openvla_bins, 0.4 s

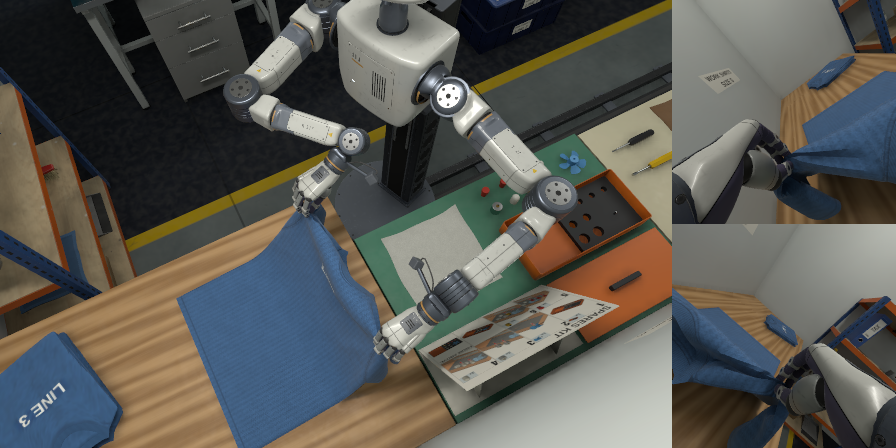R -70 -37 1289, -23 59 77, -75 39 -53, 0, tips 17 44 122, 21 60 126, 4 59 125, -13 52 122, -28 54 109. L 114 276 1134, -25 57 79, 80 -33 49, 1, tips 16 -44 122, 20 -61 127, 4 -58 125, -12 -51 122, -28 -53 109. Base. Camera 2201, -4 -42 -91

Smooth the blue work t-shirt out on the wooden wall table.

128 128 128 128 128 128 0 128 128 128 128 128 128 128 128 128 128 128 128 128 128 128 128 128 128 128 128 128 0 128 128 128 128 128 128 128 128 128 128 128 128 128 128 128 128 128 128
